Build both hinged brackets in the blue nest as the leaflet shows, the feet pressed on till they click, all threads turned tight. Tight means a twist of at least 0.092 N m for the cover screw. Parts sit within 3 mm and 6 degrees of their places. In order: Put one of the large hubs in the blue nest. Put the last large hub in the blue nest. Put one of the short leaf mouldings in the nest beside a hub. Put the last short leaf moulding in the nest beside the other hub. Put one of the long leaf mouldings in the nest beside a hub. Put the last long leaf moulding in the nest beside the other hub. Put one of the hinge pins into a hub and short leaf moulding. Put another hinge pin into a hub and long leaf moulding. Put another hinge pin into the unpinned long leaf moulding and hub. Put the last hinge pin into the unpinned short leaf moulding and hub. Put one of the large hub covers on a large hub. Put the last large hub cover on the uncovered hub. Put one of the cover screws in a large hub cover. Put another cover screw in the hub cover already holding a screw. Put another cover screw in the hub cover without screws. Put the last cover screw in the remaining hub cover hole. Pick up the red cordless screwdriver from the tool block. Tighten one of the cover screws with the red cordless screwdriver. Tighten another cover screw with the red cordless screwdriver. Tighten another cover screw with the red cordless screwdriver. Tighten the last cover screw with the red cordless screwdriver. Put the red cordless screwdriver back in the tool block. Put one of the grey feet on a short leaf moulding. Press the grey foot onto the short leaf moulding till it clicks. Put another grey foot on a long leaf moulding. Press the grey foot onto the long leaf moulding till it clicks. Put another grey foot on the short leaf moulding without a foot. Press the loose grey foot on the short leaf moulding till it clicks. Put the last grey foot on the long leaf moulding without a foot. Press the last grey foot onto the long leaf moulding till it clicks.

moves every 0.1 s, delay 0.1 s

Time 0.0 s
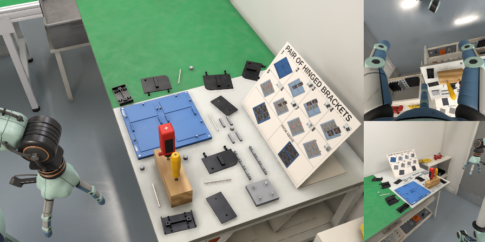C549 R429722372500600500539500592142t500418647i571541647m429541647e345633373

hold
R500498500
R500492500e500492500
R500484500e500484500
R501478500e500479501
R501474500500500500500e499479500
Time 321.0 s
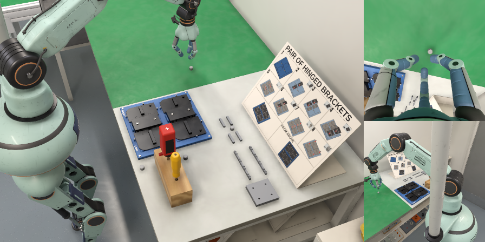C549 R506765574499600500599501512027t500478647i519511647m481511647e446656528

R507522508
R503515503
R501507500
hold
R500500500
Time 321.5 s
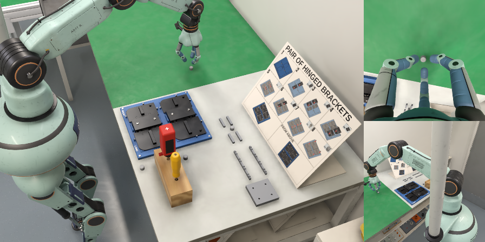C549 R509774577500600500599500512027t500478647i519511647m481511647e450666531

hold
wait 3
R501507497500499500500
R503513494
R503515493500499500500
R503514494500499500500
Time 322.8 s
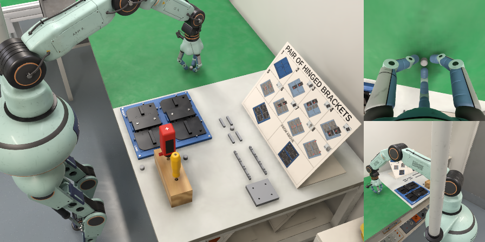C549 R510783574500600500599500514027t500478647i519511647m481511647e452672531

hold
Rt500506500i495497500m504498500
hold
Rt500506500i495497500m504497500
Rt500506500i494497500m505497500
Rt500505500i495497500
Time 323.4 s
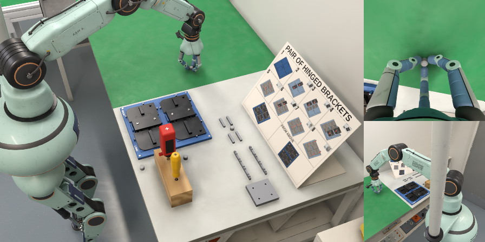C549 R510783574500600500599500514017t500485647i514508647m485508647e452672531

Rt500506500i494497499m505497500
Rt500503498i495497497m504498498
Rt500507495i490494493m510495494
Rt500511493i485491490m515492490
Rm514492491
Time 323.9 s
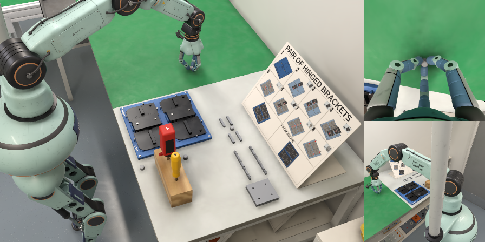C549 R510783574500600500599500514011t500487646i511507647m487507647e452672531

hold
Rm513493493
hold
hold
R500494500
R500487500
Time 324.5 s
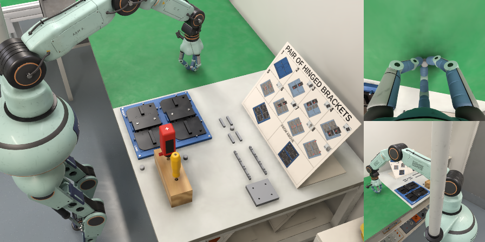C549 R510783574500600500599500514010t500488646i511506647m487507646e452671531

R500479500
R499475498
R497473488500498500500
R495475478499493500500
R495483474499481500500
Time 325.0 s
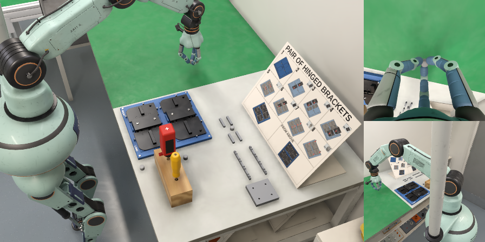C549 R509772572500600500599500515010t500488646i511506647m487507646e450662528

R495492475500469501500
R494498472500463501500
R493499468500462500500
R493500464500462500500
R492500463499462500500
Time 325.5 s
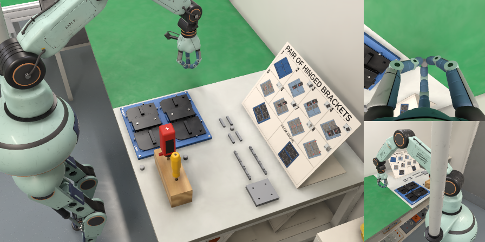C549 R506767555500600501572499570010t500488646i511507647m487507646e448648518

R493500465499462500500
R493500467500462501500
R493501471500463501500
R494502473499464500500
R494504474499475500500
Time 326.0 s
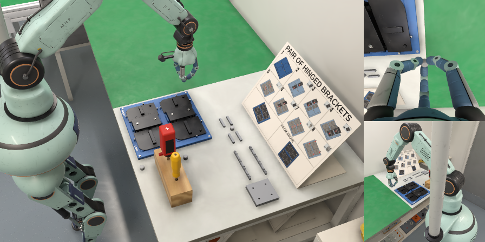C549 R502767539500600501516499599010t500488646i511507647m487507646e447642511

R494506474500486500500
R497509483500495500500
R499511493
R500508499
R500503500499500500500
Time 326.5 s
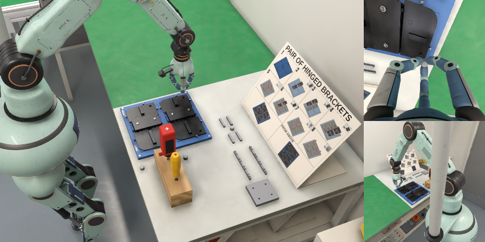C549 R500772529500600500491500600010t500488646i511507647m487507646e449642507

hold
hold
hold
Rt500510495i486493492m514493492
hold
hold
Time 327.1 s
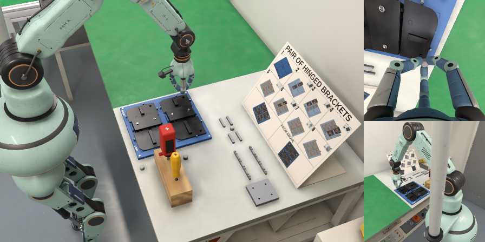C549 R500772529500600500491500600010t500488646i511507647m487507646e449642507

R502506497501501501500
R503511494501502501500
R503511494501502501500
R501509496
R500508498
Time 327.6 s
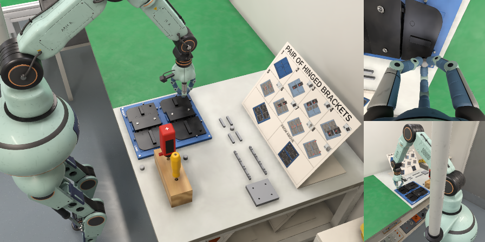C549 R501776526499600501493499600010t500488646i511507647m487507646e451645506

R500507500
hold
R500502500
hold
hold
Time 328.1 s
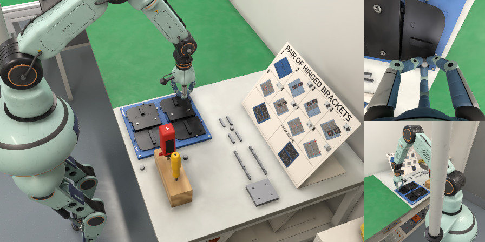C549 R501778526499600501493499600010t500488646i511507647m487507646e452646506

Rt500507496i489494494m511495494
Rt500503499i496498498m504498498
Rt500499500i501501500m499500500
Rt500497500i503502500m497502500
Rt500495500i504502500m496502500
Rt500494500i505503500m495503500
Rm498502500
R500499500i502501500
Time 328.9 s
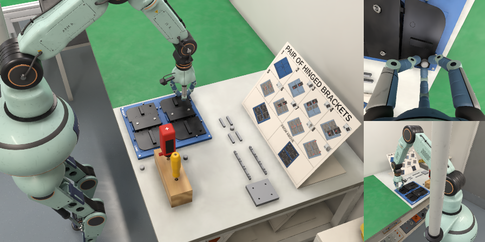C549 R501778526499600501493499600022t500482646i516510647m483509646e452646506

hold
R500499500
R500498500
R501495501
R501492502
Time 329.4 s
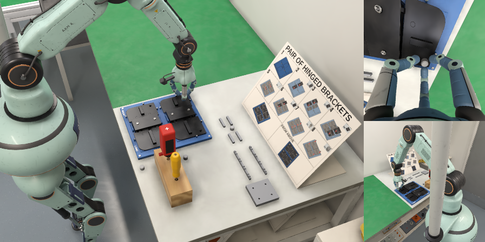C549 R501777526499600501493499600024t500480646i517510647m482510646e452645506

R501491501500500499500
R500493500
R500496500
hold
hold
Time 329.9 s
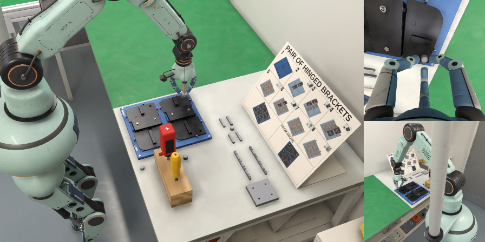C549 R501774527500600501493499600024t500480646i517510647m482510646e450643506

R500500500
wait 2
Rt500504500i495497499m504498500
Ri495497499
Rt500504500i496497500m504498500
Rt500504500i496498500m504498500
Rt500504500i496498500m504498500
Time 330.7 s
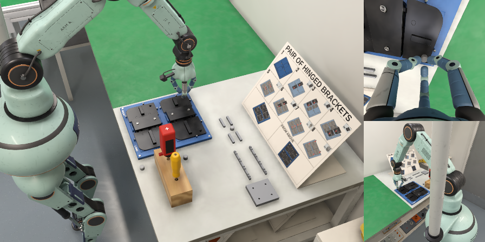C549 R501774527500600501493499600015t500484646i513507646m486508646e450643506

Rt500504500i496498500m504498500
Rt500504500i496498500m504497500
Rt500504500i496498500m504497500
Rt500504500i496497500m504497500
Rt500505500i496497500m504497500
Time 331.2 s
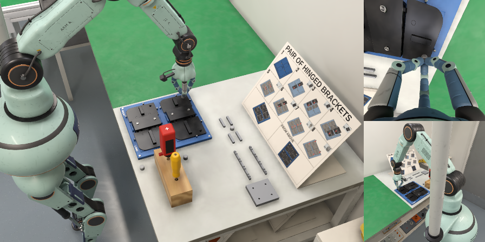C549 R501774527500600501493499600002t500491646i507504647m492504647e450643506

Rt500505500i496498500m504498500
R500502500t500503498i495497497m505498497
R500503500t500505497i493496496m507496496
R500504500m507496496
R500505500i493496497
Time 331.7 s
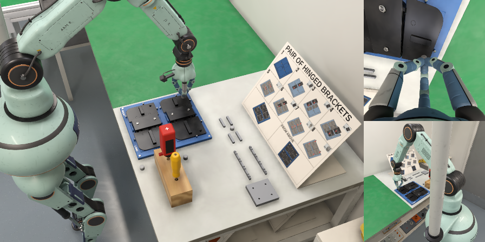C549 R501775527500600501493499600000t500493647i506504647m493504647e451644506

R501507500t500505498
R501508500t500508497i491494495m510495495
R501509500i490494495
R501510500
R501511500
hold
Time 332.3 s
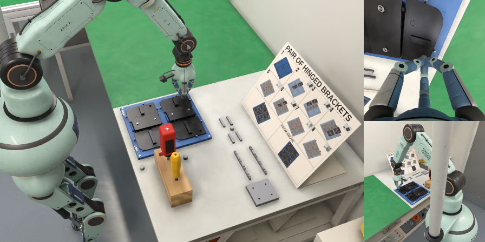C549 R501775527500600501493499600000t500493647i506504647m494504647e451644506

hold
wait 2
R501505500t500505497i492495496m507496496
R501497499t500497499i500500498m499500498
R501485497t500489499i509505499m491506499
R500475492500501500500t500486500i513507500m488507500
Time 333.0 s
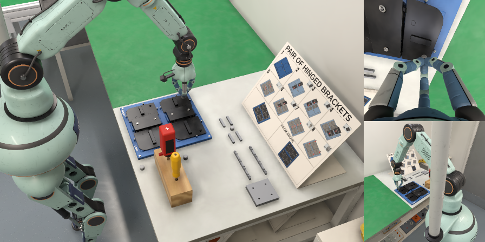C549 R501774527499600501493499600001t500491647i507504647m493504647e451644506

R500478481500506500500i511507500
R501487472499513501500
R501495473499524501500i503502500m497502500
R501498476498533501500
R501499473498537501500
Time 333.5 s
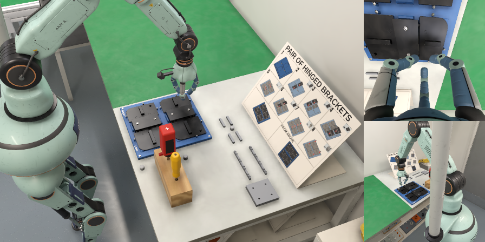C549 R502766515499600501520500598027t500478647i518511646m481511647e447637500

R501500467498538501500
R501501462498538501500
R501501461498537501500
R501500460497538501500
R501500460497538500500
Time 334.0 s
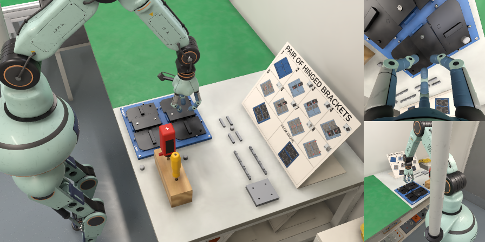C549 R502766494496600498583504555028t500478647i519511646m481511647e449636489

R501500460497538500500
R501500461497538500500
R501501464496538500500
R501501468496537500500
R501501472496537500500
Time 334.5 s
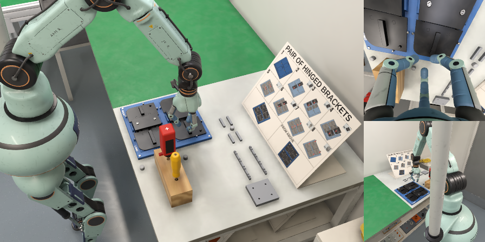C549 R503766474494600496599505487028t500478647i519511647m481511647e450636479

R501501474496537499500
R501502474497533499500
R501504473497527499500
R501509473498516500500
R501515475
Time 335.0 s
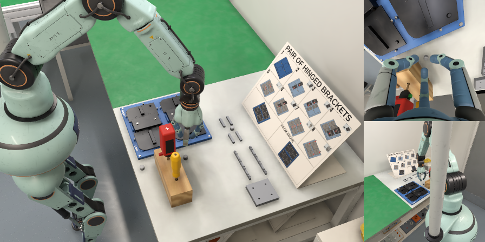C549 R503768460493600495579503439028t500478647i519511647m481511647e452639472

R501516484
R500514495
R500507500
hold
R500500500
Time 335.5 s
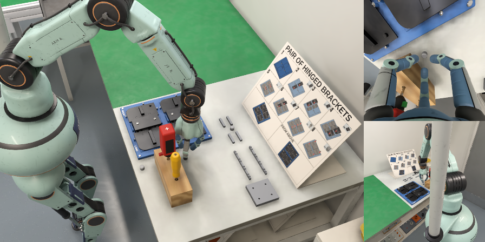C549 R503774455492600495579503438028t500478647i519511647m481511647e455642469

hold
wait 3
R499507499500499500500
R498514498
R498516498500499500500
R499514498
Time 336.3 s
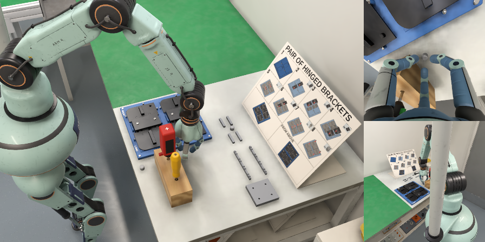C549 R503778455493600494579503439028t500478647i519511647m481511647e456645469

R499513499
R500510500
hold
hold
R500500500
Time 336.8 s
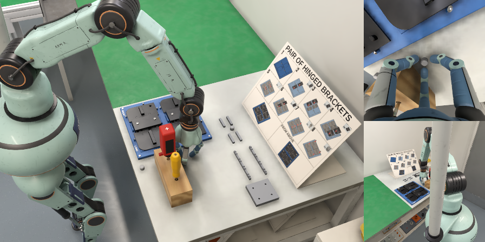C549 R502782455493600494580502439028t500478647i519511647m481511647e458648468

hold
Rt500506500i496497500m505497500
hold
Rt500506500i496497500
Rt500506500i495498500m505497500
Rt500506500i495498500m505497500
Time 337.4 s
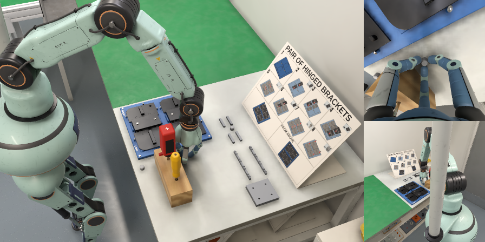C549 R502782455493600494580502439016t500485647i515508647m486508647e458648468

Rt500506500i495498500m505497500
Rt500503498i497498498m503498498
Rt500506496i492495495m509495495
Rt500510494i487492492m514492491
Rt500511494i486492492m514492491
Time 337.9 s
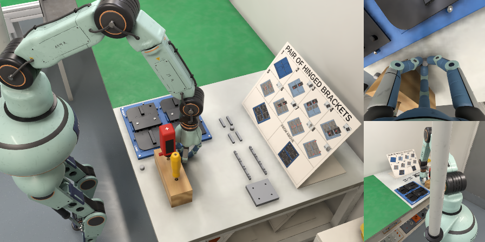C549 R502782455493600494580502439011t500488647i513507647m488507647e458648468

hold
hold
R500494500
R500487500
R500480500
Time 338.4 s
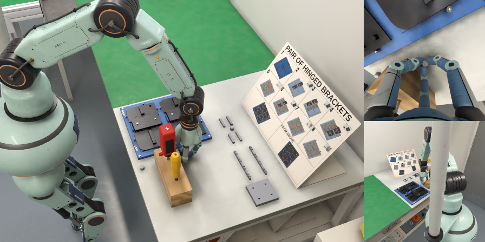C549 R502780455493600494580502439010t500488646i513507646m488507646e457646469

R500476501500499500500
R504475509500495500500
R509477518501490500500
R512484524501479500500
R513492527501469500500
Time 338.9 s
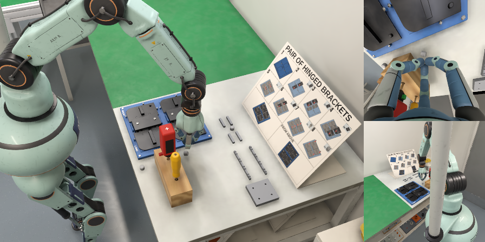C549 R506768461494600494589502454000t500493644i507504643m494504643e453639473

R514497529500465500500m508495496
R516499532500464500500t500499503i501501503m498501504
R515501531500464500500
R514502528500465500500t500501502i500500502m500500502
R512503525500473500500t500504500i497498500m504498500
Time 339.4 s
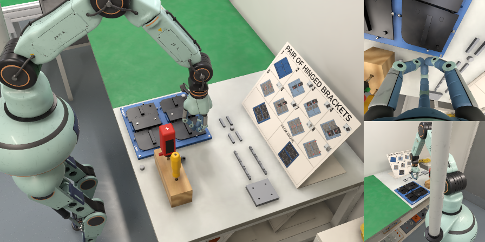C549 R513767476498600491599503513002t500492647i508505646m492505647e454641481

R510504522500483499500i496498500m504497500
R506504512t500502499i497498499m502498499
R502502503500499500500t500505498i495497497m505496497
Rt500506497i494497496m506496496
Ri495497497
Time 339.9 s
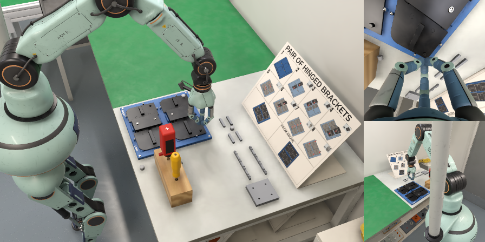C549 R517769483500600491594503534000t500493647i507504647m493504647e455643485

R500500500
R500500499500504500500t500502498i497498498m503498498
R499500497500509501500t500494499i504502499m496502499
R498501494499518501500t500487500i511506500m489506500
R497501491499525501500t500486500i512507500m488507500
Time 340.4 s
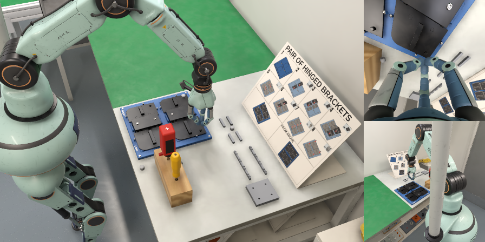C549 R516769482498600491598504520007t500488646i510506646m491506646e456644485

R496501489498531501500
R496501488497534501500
R496502488497536502500m498501500
R496502487496536502500
R496501487495536501500
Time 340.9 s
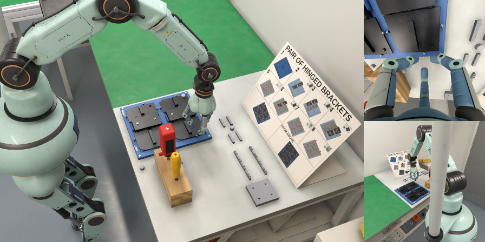C549 R514770475489599489591505458028t500478647i519511646m481511647e458647482

R496501488494536501500
R496501488494536501500
R496502487493536501500
R496502487492535501500
R496501488492535501500
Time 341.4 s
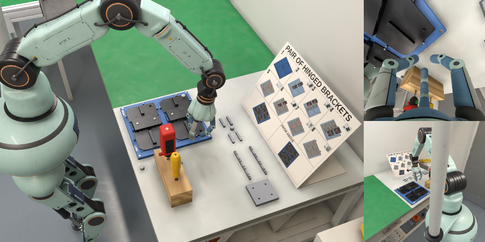C549 R511770469481597488550499413028t500478647i519511646m481511647e459649479

R496501488491535500500
R496502488490535500500
R497502489489535501500
R497501490489535501500
R497501490488535500500
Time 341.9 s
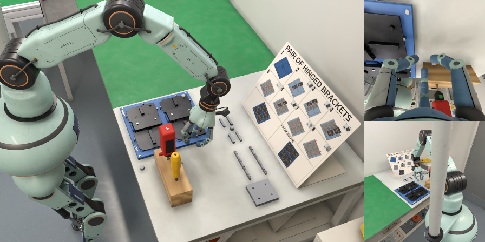C549 R509771463471595487487482402028t500478647i519511646m481511647e462653476

R497501490487534500500
R497502491487533500500
R497502492487533500500
R498502492486534500500
R498502492485533500500
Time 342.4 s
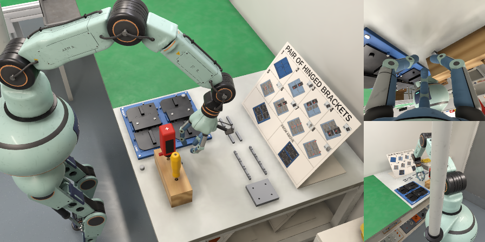C549 R507772458462592486433463436028t500478647i519511646m481511647e464658473

R496504489487526500500
R494506485491518500500
R495509487495510500500
R498511494
R500509498
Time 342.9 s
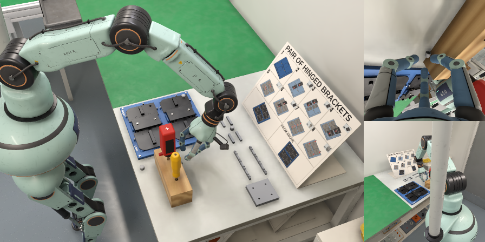C549 R505775451457589486416454471028t500478647i519511646m481511647e466663470

hold
hold
Rt500505500m499500500
hold
Rt500511495
Rt500511494
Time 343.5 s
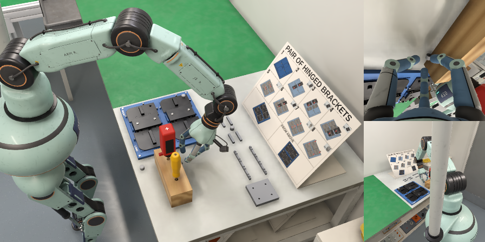C549 R505776451457589485416455471026t500482647i519511646m481511647e466664470

Rt500511494
Rt500510494
Rt500509495
Rt500508495
Rt500507496
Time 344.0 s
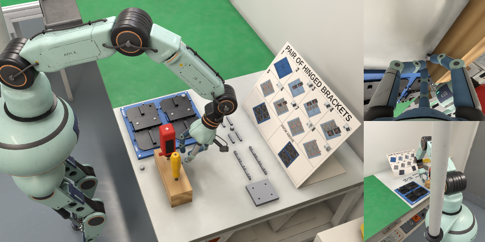C549 R505776451457589485416455471015t500499637i519511646m480511647e466664470

Rt500506496
Rt500506497
Rt500506497
R499501500t500507494
R497505499t500507494
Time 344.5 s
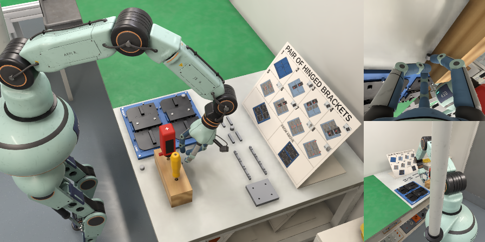C549 R505776451457589485416455471019t500508632i519511646m480511647e466664470

R494509499t500507494
R493511498t500505496
R493511498t500503497
R494510498
R496508499t500501498
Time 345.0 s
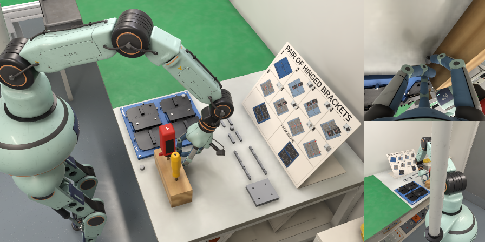C549 R502781451457589485416454471026t500517624i519511646m480511647e466665469

R496506499
R497505499
R499504499t500501498
hold
R500500500t500501498
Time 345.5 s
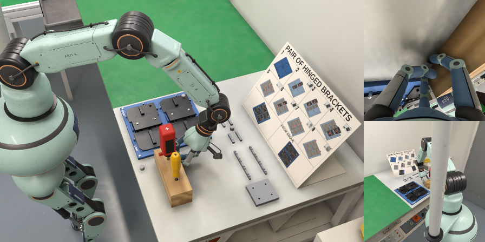C549 R500784450457589485416454471026t500518622i519511646m480511647e467666469

Rt500501498
Rt500501498i497498501m503499501
Rt500501498
Rt500501498
Rt500501498i497498501m503498501
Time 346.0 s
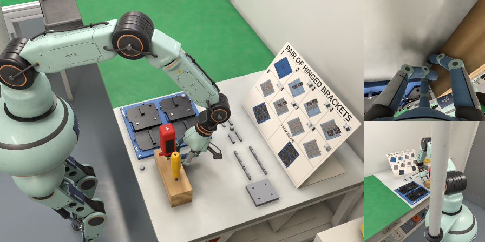C549 R500784450457589485416454471026t500520618i518510647m482511648e467666469

Rt500501498
Rm503497500
Rt500500501i496497499m504496499
Rt500500502
Rt500500503i496498499m503497499
